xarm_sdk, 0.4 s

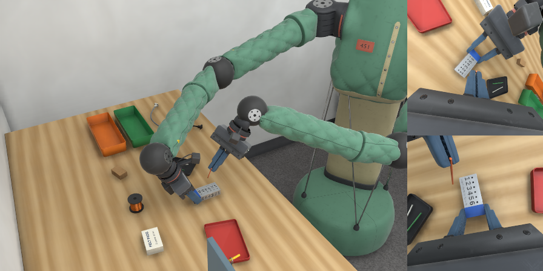R 974 -359 18, -41 29 -87, 58 82 0, 40. L 905 -326 91, 46 -38 -81, -11 -92 37, 2. Camera 1706 102 839, -71 -41 -57, -48 88 -3
right.set_servo_cartesian([974.1, -359.2, 18.1, -179.7, -30.0, 144.6])
right.set_gripper_position(307)
left.set_servo_cartesian([905.1, -325.6, 91.3, 155.4, -27.7, 5.0])
left.set_gripper_position(14)

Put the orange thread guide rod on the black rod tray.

right.set_servo_cartesian([974.3, -359.2, 18.0, -179.7, -30.1, 144.6])
right.set_gripper_position(0)
left.set_servo_cartesian([897.5, -339.3, 83.0, 147.1, -15.5, 17.1])
left.set_gripper_position(3)
